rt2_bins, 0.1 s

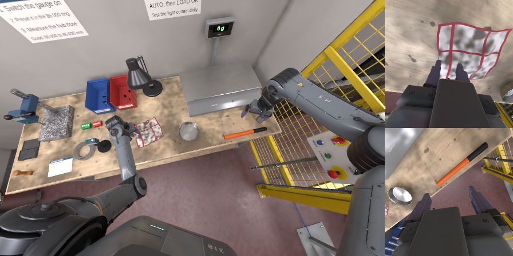R 603 -215 267, 0 0 -100, 0 -100 0, 94. L 380 474 58, 8 -10 -99, 62 -78 12, 38. Base. Camera 214 16 902, 35 10 -93, 27 -96 0

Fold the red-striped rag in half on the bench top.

0 128 128 128 128 128 128 0 138 113 132 131 130 128 178 128 128 128
